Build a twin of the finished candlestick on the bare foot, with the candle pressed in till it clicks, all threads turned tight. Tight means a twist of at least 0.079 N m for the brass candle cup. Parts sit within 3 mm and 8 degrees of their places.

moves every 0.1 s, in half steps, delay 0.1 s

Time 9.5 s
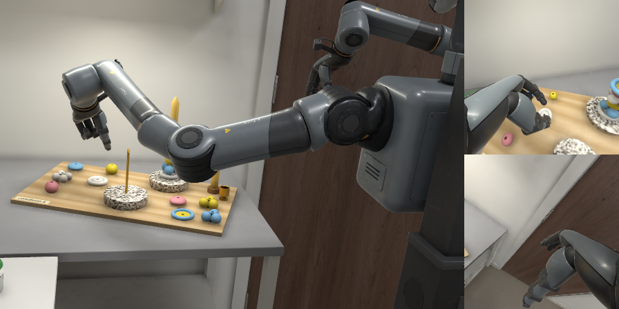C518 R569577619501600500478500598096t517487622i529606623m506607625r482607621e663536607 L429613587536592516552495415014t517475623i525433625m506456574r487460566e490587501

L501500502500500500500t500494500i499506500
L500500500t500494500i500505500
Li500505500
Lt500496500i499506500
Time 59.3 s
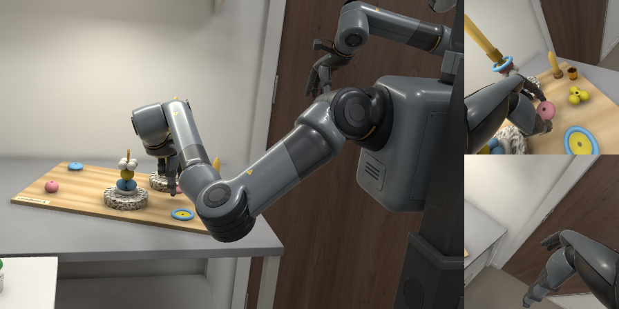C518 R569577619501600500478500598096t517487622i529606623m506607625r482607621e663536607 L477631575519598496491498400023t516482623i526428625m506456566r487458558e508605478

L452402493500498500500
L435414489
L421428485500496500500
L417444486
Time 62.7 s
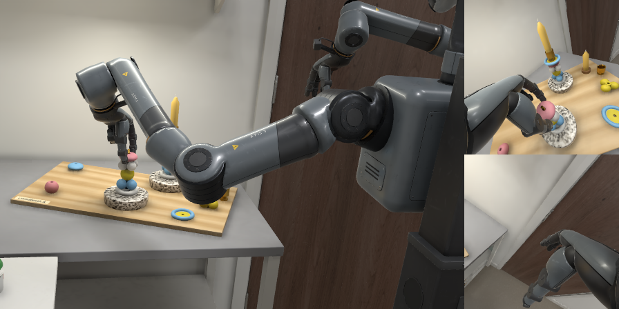C518 R569577619501600500478500598096t517487622i529606623m506607625r482607621e663536607 L446614570520598497497498400025t517482624i526427625m506455564r486458556e495592489

L502498499t500502500i500498500
Lt501502500i500498500
L500496500t501503500i500497500
L504480499t501507500i501492500m500501504r500501504
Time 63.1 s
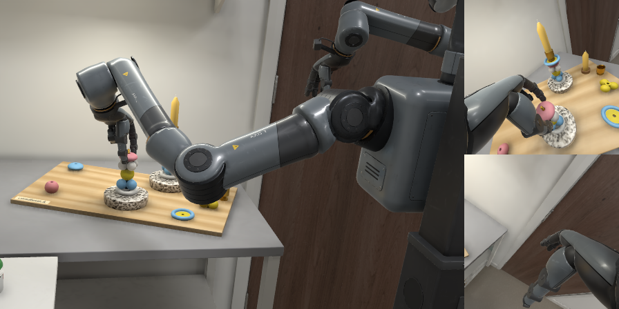C518 R569577619501600500478500598096t517487622i529606623m506607625r482607621e663536607 L447613570520598497497498400028t517485624i526425625m506455564r486458556e495592489

L513468496t500511500i501488500m500501507r500502506
L547482483499502504500t500509500m500501507r500502507
L581506471500506506500m500500506r500501506
L593534467502506506500m500500504r500500504
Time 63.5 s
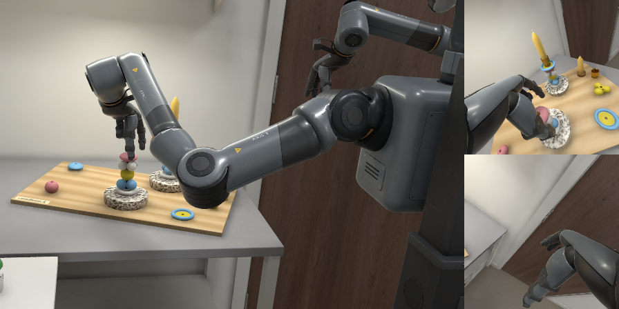C518 R569577620501600500478500598096t517487622i529606623m506607625r482607621e663536607 L457611567517599497495498400044t517495624i527413625m506457571r487460564e499596482

L589558470501506504500m500500503e561542437
L584574472501504504500r500500501e564536440
L578578474501504504500r500500501
L565570480501504502500
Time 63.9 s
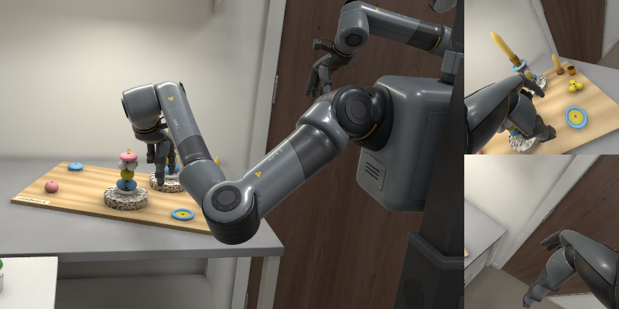C518 R569577619501600500478500598096t517487622i529606623m506607625r482607621e663536607 L473624561513599497492498400044t517496624i527413625m506457574r487460566e510603471

L553560483501504502500m500500501
L535544490
L519530495500502500500
L508516498
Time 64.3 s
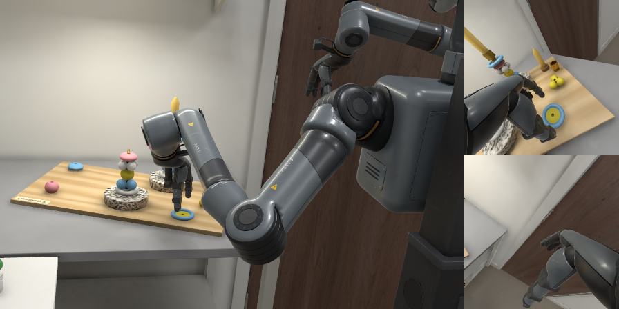C518 R569577619501600500478500598096t517487622i529606623m506607625r482607621e663536607 L483635558511599497489499401044t517496624i527413625m506457575r487460567e521607464

hold
hold
hold
L500514500
L500528500
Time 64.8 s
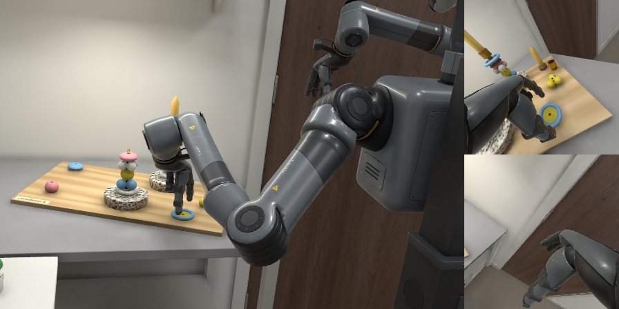C518 R569577619501600500478500598096t517487622i529606623m506607625r482607621e663536607 L483637558511599497489498401044t517496624i527413625m506457575r487460567e522608463

L498526501
L500518500
hold
hold
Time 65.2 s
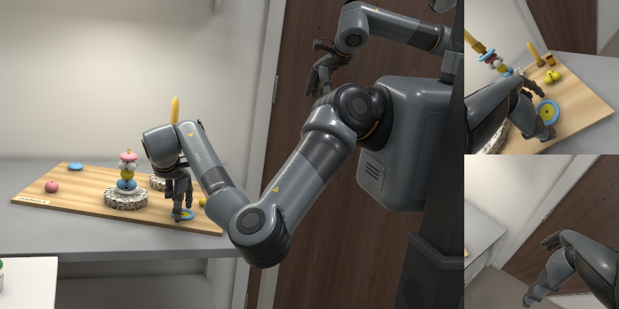C518 R569577619501600500478500598096t517487622i529606623m506607625r482607621e663536607 L483642558512599497489498401044t517496624i527413625m506457575r487460567e523608463

L500500500
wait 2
L500502500
L500504500
L500500500
Lt500499500
hold
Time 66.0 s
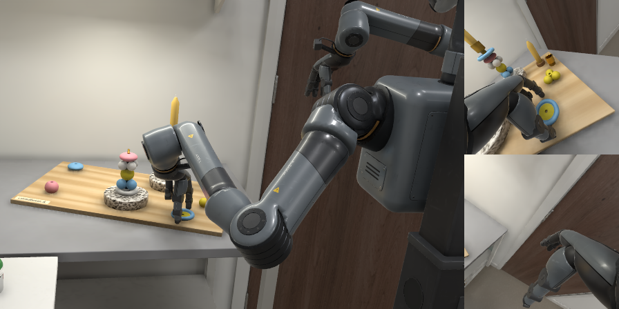C518 R569577619501600500478500598096t517487622i529606623m506607625r482607621e663536607 L483642558512599497489499401045t517496624i527413625m506457575r487460567e523609463

hold
Li500499500
hold
Li500502500
Lt500496500i500506500
L500502500
Li500506500
Lt500497500i500505500
Li500505500
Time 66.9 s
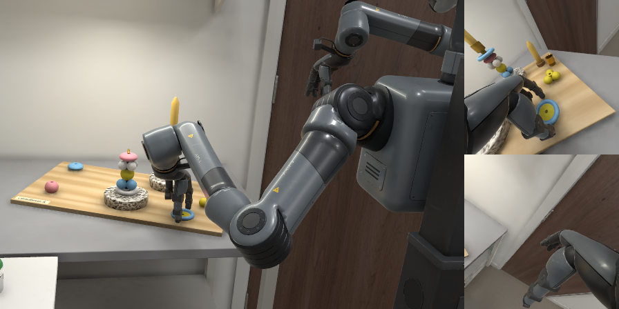C518 R569577619501600500478500598096t517487622i529606623m506607625r482607621e663536607 L483642558512599497489499401038t517492624i527418625m506457575r487460567e523609464

Li500505500
Lt500497500i500505500
Lt500497500
Lt500496500i500505500
Lt500499500i500502500
Lt500495500i500506500m500500498r500500498
Lt500493500i499508499m500500497r500500497
hold
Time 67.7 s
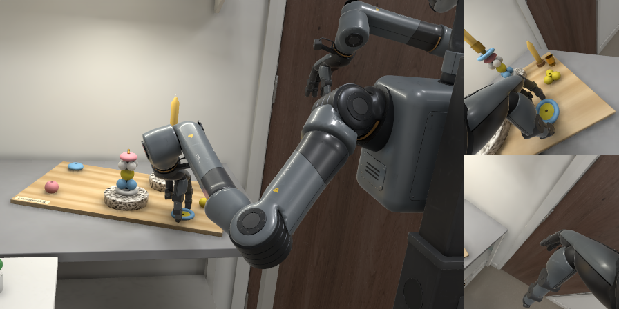C518 R569577619501600500478500598096t517487622i529606623m506607625r482607621e663536607 L483642558512599498489499401034t517489624i527421625m506457574r487460566e523609464

Lt500493500i499509499m500500497r500500497
Lt501492499m500500497r500500497
L499502498i499509499m500500497
L499488498m500500497r500500497
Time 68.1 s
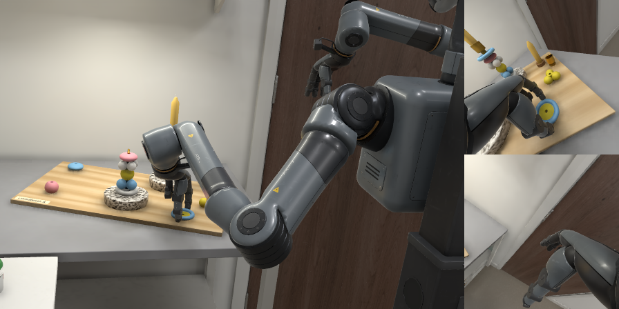C518 R569577619501600500478500598096t517487622i529606623m506607625r482607621e663536607 L483642558512599497489499401033t517488624i526422625m506456570r487460562e523609463

L498468499
L492440502m500500497r500499497
L485416506
L472408510m500500497r500499498
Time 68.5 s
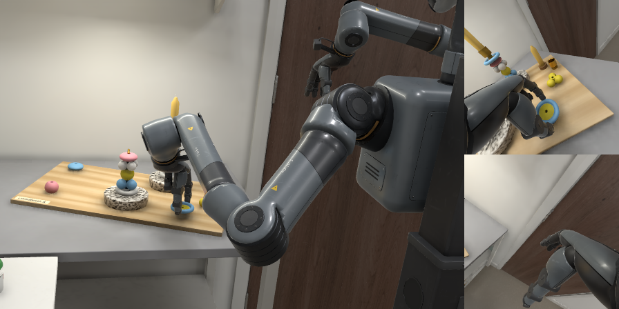C518 R569577619501600500478500598096t517487622i529606623m506607625r482607621e663536607 L482633558512599497489499401033t517488623i526422625m506456567r487459559e519606465

L458412514500498500500
L445422518500496500500
L435432520m500499498r500499499
L426442525500498500500
